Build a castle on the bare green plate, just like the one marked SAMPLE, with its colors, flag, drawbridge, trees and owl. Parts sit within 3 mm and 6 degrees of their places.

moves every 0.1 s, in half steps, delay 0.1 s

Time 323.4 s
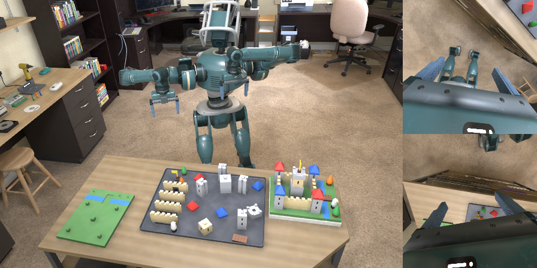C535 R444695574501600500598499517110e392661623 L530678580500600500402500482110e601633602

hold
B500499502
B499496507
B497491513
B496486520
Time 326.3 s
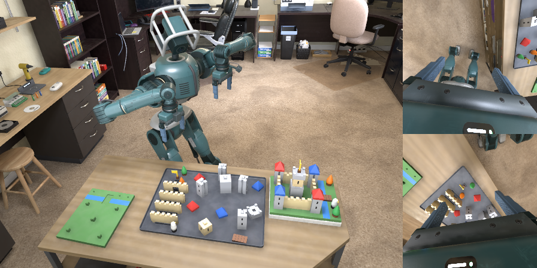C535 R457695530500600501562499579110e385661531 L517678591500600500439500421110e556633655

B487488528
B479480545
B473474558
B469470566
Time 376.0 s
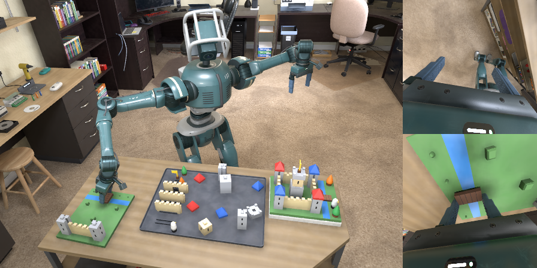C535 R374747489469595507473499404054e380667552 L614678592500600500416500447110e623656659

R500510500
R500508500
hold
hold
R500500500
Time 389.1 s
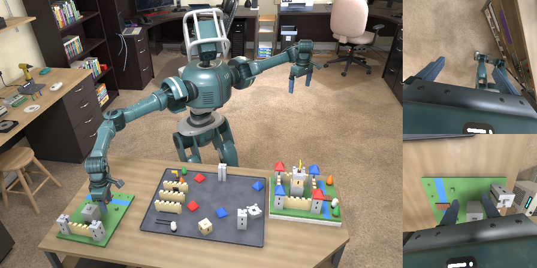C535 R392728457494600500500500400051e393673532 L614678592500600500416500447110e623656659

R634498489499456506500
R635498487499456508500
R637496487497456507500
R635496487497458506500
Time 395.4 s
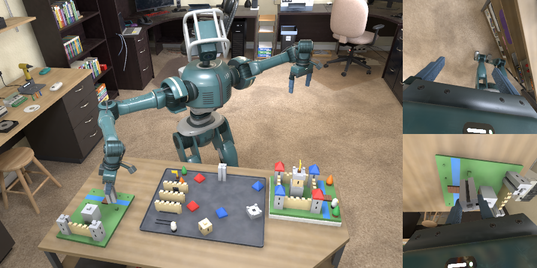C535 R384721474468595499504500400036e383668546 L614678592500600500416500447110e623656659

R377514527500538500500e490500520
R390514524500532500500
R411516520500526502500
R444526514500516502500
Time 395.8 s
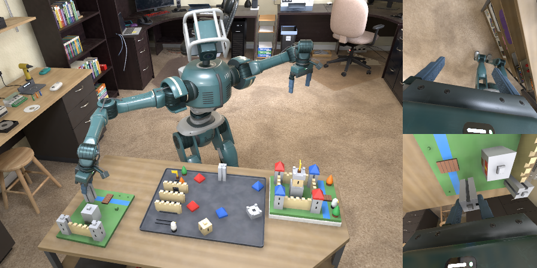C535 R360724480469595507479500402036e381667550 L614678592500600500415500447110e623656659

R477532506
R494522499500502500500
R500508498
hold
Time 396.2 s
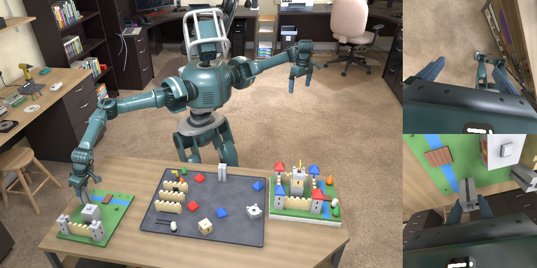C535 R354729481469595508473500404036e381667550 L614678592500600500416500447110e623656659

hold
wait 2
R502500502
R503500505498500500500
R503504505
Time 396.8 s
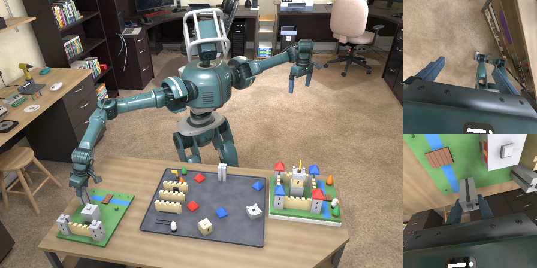C535 R355729481469595508474500404036e381667550 L614678592500600500416500447110e623656659

R502508502
R500512500
R498512500
R500512500
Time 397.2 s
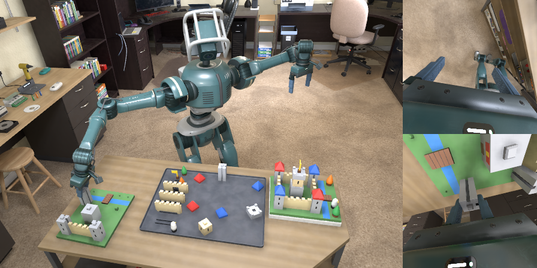C535 R355731482469595507473499404036e381667551 L614678592500600500416500447110e623656659

R500512500
R500512500
R500510500
R502510500
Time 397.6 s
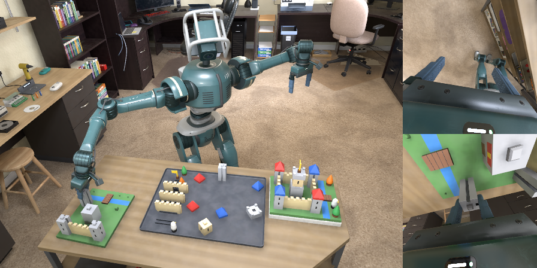C535 R355734482469595507474499404036e381667550 L614678592500600500416500447110e623656659

R502508500
hold
hold
R498502500500500500500
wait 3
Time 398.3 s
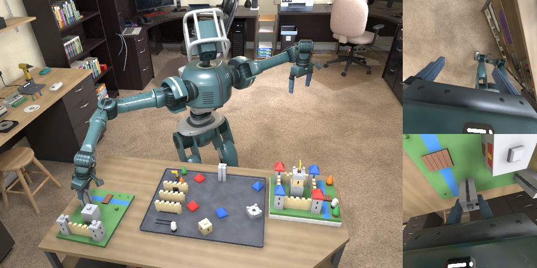C535 R355734482468595507474499404036e381667550 L614678592500600500416500447110e623656659

R500500500
hold
hold
hold
R500500500500500500510
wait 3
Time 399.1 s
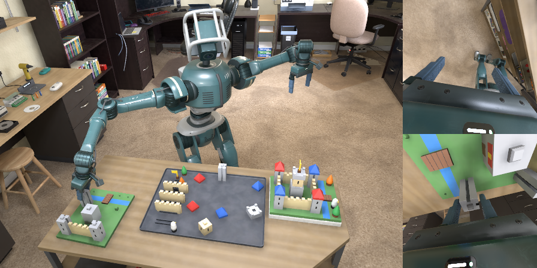C535 R355734482468595507474499404046e381667550 L614678592500600500416500447110e623656659

R500498500
R500476500
R504454501500498498500
R527450507500492498500
R555462512500482498500
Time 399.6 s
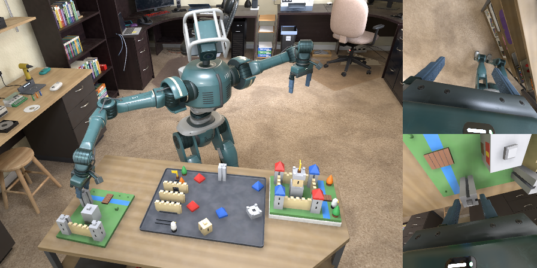C535 R355729482469595507474499403046e381667551 L614678592500600500416500447110e623656659

R590480517499472496500
R618496524500464492505e489494535
R633502527501460492500e490502529
R635504530501458492500
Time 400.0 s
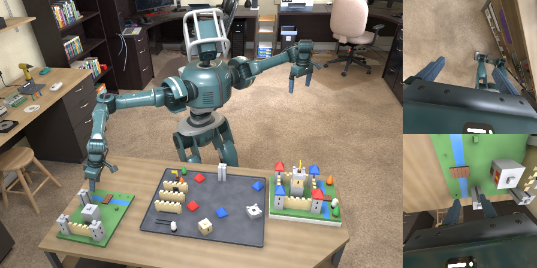C535 R373724485471596501492499400046e379665558 L614678592500600500416500447110e623656659

R637504528502458490500
R637506530504460491500
R639504528504460491500
R639504528504458491500e511516463
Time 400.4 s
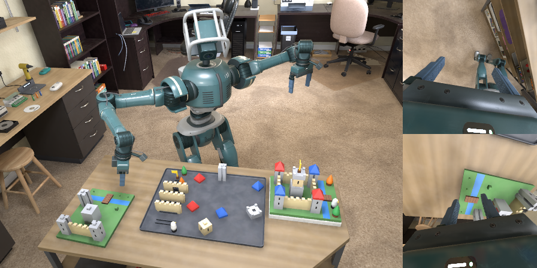C535 R401725491477597494522500403051e378665559 L614678592500600500415500447110e623655660

R639504530504458491500
R637504530505458493500
R639504530505458493500
R639504528505458493500
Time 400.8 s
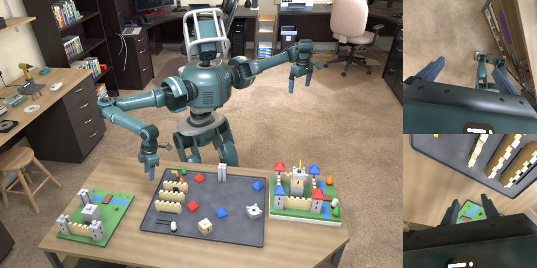C535 R430726497485598491550500414051e381667550 L614678592500600500416500447110e623655660

R637504530505458493500
R637504530507458493500
R636502532507458493500
R636502532507458495500
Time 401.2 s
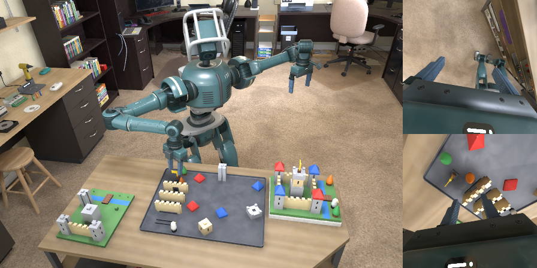C535 R459727504492599492574500433051e393672531 L614678592500600500416500447110e623655660

R636502532507460495500e608522415
R635502530507460495500
R629502529507460495500
R619504529507462497500
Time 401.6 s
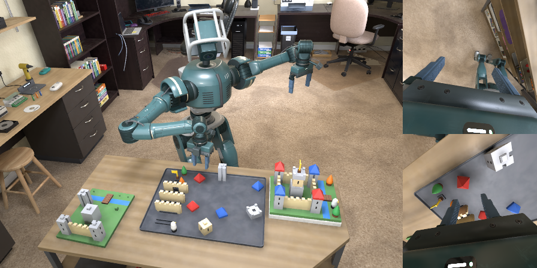C535 R488727510497600496591501458051e416677513 L614678592500600500416500446110e623656659

R593504524505472497500
R564506516503482496500
R531506506500490498500
R510504502
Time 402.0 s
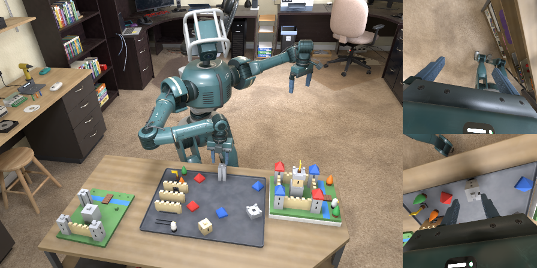C535 R509728515500600499598500478051e435680506 L614678592500600500416500447110e623656659

R500500500
hold
R500502500
R500516498502502498500
R499532496502504498500
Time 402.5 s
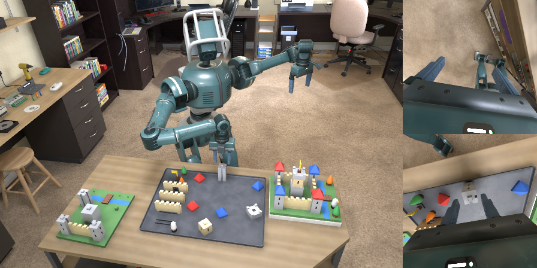C535 R510729516500600499598500480051e437681506 L614678592500600500415500447110e623656659

R499542496
R500542498500502500494
R500532500
R500518500500500500478
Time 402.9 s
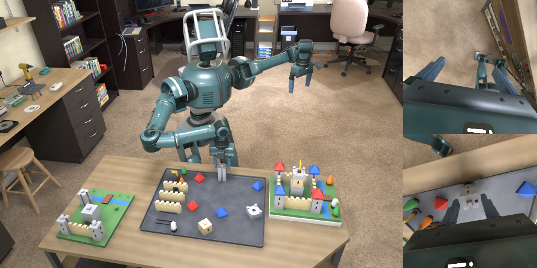C535 R510737515500600500598500478046e436684507 L614678592500600500416500447110e623656659

R500508500
hold
hold
R500500500
R498478500
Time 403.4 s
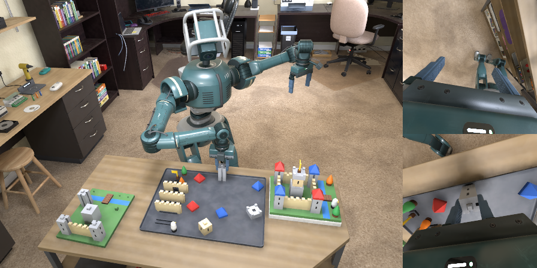C535 R510739515500600500598500478036e436685507 L614678592500600500416500447110e623656659

R491452496500504500500
R462438487500516500500
R430444474500528500500
R399450463500538500500
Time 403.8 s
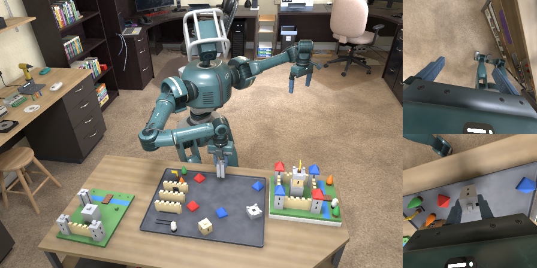C535 R507731514500600500596500473036e432682507 L614678592500600500416500446110e623656659

R384458458500544502500
R376466456500548502500
R372474453500550502500
R372484453502550500500
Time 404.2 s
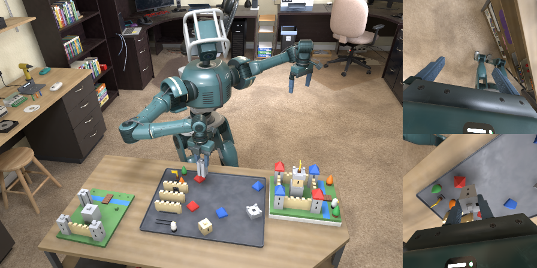C535 R483722505500600500584500445036e410676516 L614678592500600500416500447110e623656659

R371492451502550500500
R371496451500550502500
R370498453500552502500
R370500453500552502500
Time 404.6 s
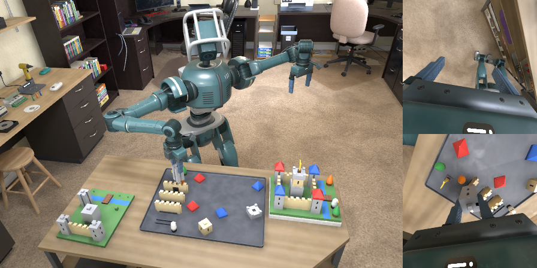C535 R456719495500600500558500419036e392672532 L614678592500600500416500447110e623656659

R371502451500550502500
R373508451498550502500e471492545
R375516452498550500500e481498535
R375522452498550500500
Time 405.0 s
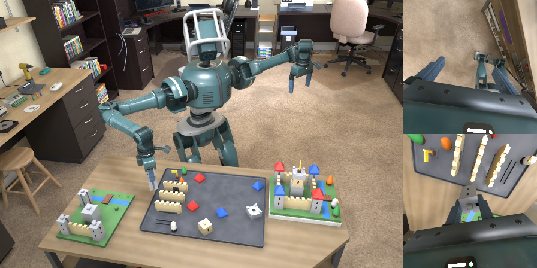C535 R429720485499600500524500403036e384668544 L614678592500600500416500447110e623656659

R374526454500548502500
R380526455500546502500
R392524459500542502500
R422528469500530502500
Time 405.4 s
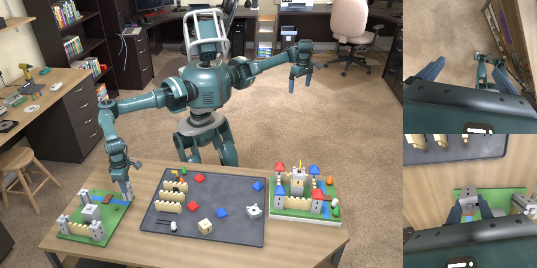C535 R402724476499600500489500401036e383668547 L614678592500600500416500447110e623656659

R457530482498518502500
R485522491
hold
R502502498500500500500
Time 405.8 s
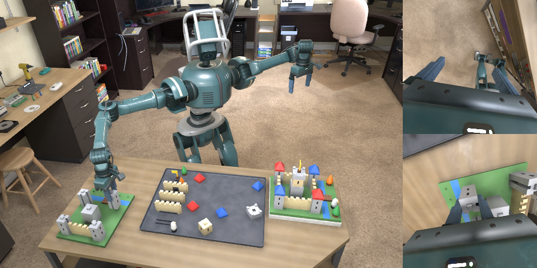C535 R390730472498600500473499404036e383668546 L614678592500600500416500447110e623656659

hold
hold
R502502502
R501506504
R501510504
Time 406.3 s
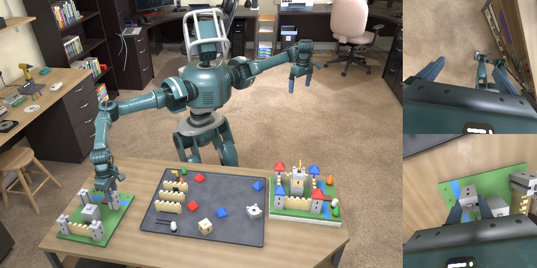C535 R391730471498600500473499404036e384668545 L614678592500600500416500447110e623656659

R500512502500500498500
R500512500
R500512500
R500512500
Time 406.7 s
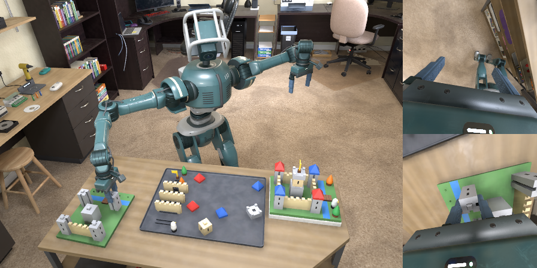C535 R391732472499600500473499404036e383668546 L614678592500600500416500447110e623656659

R500512500
R502512500
R502512500
R502510500
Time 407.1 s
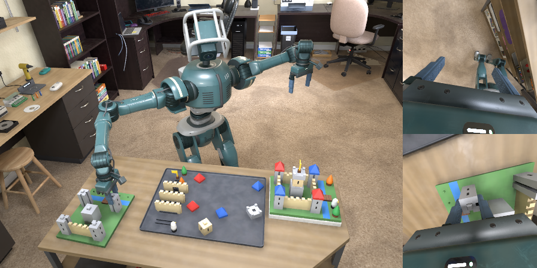C535 R391735472499600500473499404036e384668545 L614678592500600500416500447110e623656659

R500508500
hold
hold
R500502500
hold
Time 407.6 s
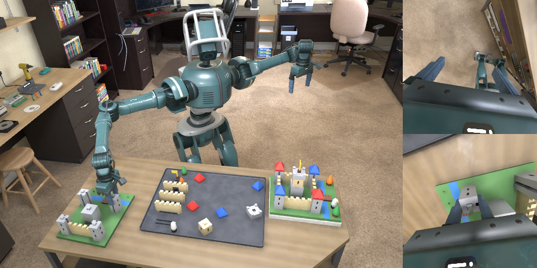C535 R391736472499600500473499404036e384668545 L614678593500600500416500447110e623656659

hold
hold
R500500500
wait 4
R500500500500500500510
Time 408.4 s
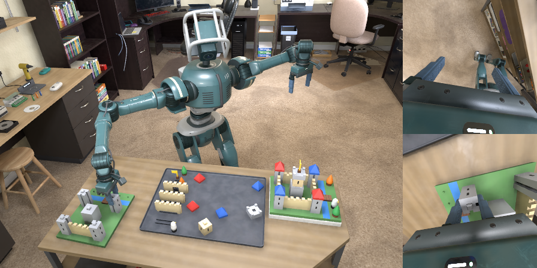C535 R391736472499600500474499404036e384668545 L614678592500600500416500447110e623656659

hold
hold
hold
R500488500
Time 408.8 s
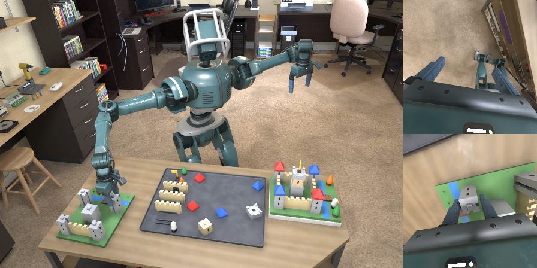C535 R391736472499600500474499404046e384668545 L614678592500600500416500447110e623656659

R500464500
R508446500
R527448499499500496500
R553466498499498494500
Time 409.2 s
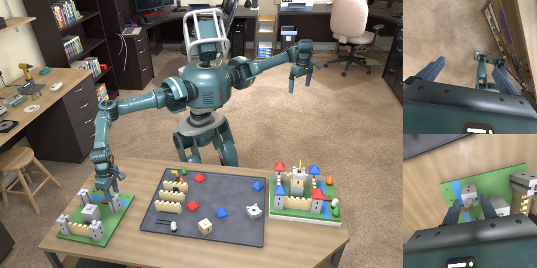C535 R392728472499600499473499404046e383668546 L614678592500600500416500447110e623656659

R584494496498498489500
R607512492497498485481
R616520491497498483500
R615522493497498485500
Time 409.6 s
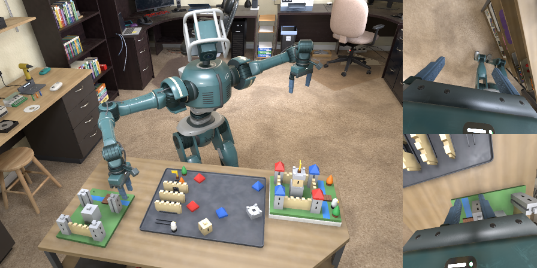C535 R410727471508600497475499403036e384669544 L614678592500600500416500447110e623656659

R615524493497496485500
R613522493497496485500
R611520493497498483500
R599520494497498485500
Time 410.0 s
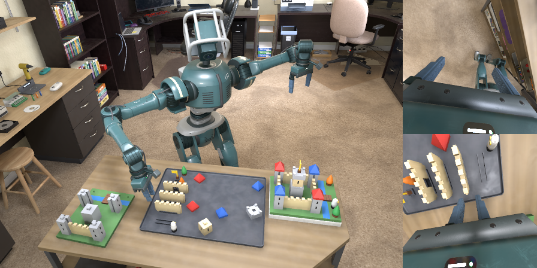C535 R435732469518598495477500403027e388671538 L614678592500600500416500447110e623656659

R576518496498498489500
R547514497499498494500
R520506500
hold
